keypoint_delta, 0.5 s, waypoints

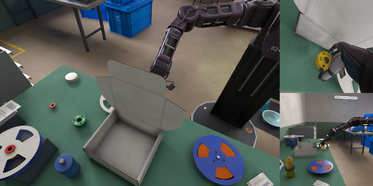R 12 575 413, 0 100 0, -72 0 -70, 35, tips 13 6 95, 13 72 96, 5 38 52, -8 35 47, -18 35 43. Base. Camera 617, -1 74 67, 100 1 0

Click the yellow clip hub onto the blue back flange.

R684455480471501498519501501t500509500i501491499m500499501r500500500l500500500 B500500500
